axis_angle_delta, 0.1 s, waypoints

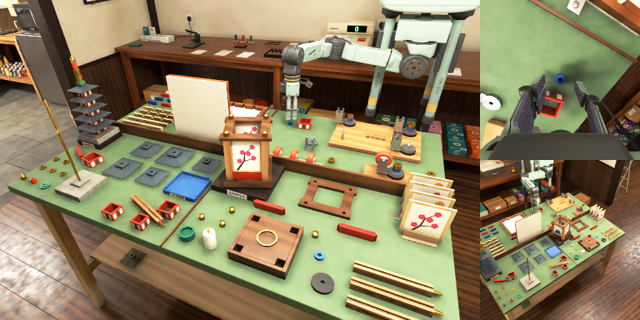R 617 -447 57, 0 0 -100, -91 -42 0, 53. Base. Camera 1796 -100 642, -74 -38 -56, -43 90 -5

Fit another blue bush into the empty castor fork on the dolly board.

position: 0.0 0.1 -3.7; rotation: -0.41 0.53 0.74 0.7; gripper: 3.3
base: 0.0 0.0 0.0
